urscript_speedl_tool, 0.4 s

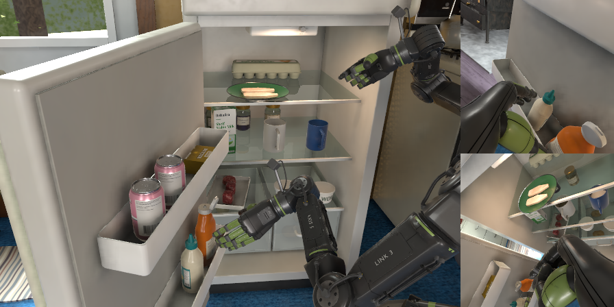R 314 253 1033, -87 36 -33, -16 42 89, 0, tips 21 44 80, 17 48 125, 6 43 74, -10 41 66, -23 39 60. L 2 612 845, -64 60 48, 56 -7 83, 96, tips 15 12 123, 21 -106 124, 4 -106 125, -13 -107 122, -28 -104 102. Camera 1237, 0 43 90, 100 0 0

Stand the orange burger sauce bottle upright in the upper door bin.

speedl(in_tool([0.000, 0.002, -0.001, 0.00, 0.00, 0.00]), a=5) # right
rq_move(255) # right
set_thumb([0.000, 0.000, 0.000]) # right
set_index([0.000, 0.000, 0.000]) # right
set_middle([0.000, 0.000, 0.000]) # right
set_ring([0.000, 0.000, 0.000]) # right
set_little([0.000, 0.000, 0.000]) # right
speedl(in_tool([-0.070, 0.074, 0.143, 0.43, 0.08, -0.09]), a=5) # left
rq_move(0) # left
set_thumb([0.000, 0.000, 0.000]) # left
set_index([0.000, 0.000, 0.000]) # left
set_middle([0.000, 0.000, 0.000]) # left
set_ring([0.000, 0.000, 0.000]) # left
set_little([0.000, 0.000, 0.000]) # left
